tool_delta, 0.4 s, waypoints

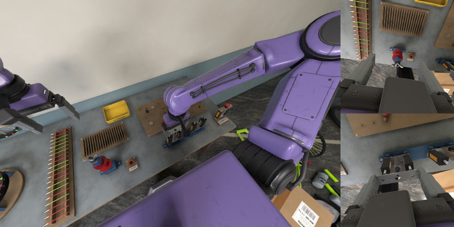R 25 476 247, 0 100 -1, 88 0 48, 89. L -357 308 186, 0 100 0, 89 0 45, 94. Base. Head -27 55. Camera 620, 0 82 58, 100 0 0

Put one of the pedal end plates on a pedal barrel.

R501501509500500500490 L500500500 B500500500
